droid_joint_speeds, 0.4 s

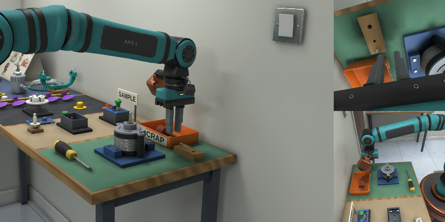R joints 15 11 89 0 80 -86, 754 -197 80, -1 0 -100, -94 33 1, 20. Camera -278 -803 442, 83 51 -25, 53 -85 4

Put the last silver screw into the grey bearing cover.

[0.01, 0.07, -0.04, 0.00, -0.02, -0.01, 0.82]
